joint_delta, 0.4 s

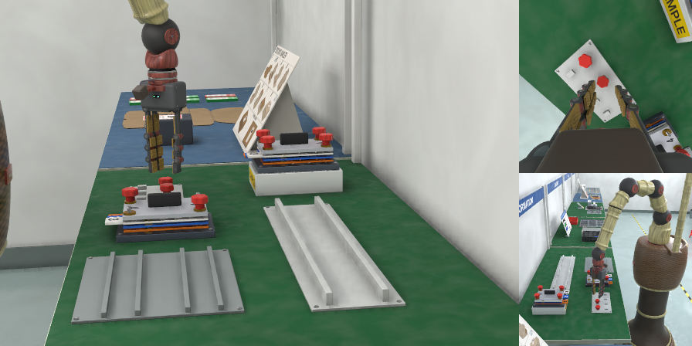R joints -34 32 43 81 -1 24 -20, 489 313 880, 0 -1 -100, 82 -57 0, 41. Torso joints 383. Base. Camera 469 -1563 1277, 12 97 -22, 99 -12 -2

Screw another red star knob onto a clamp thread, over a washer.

R491522503485504487359500 B500500500
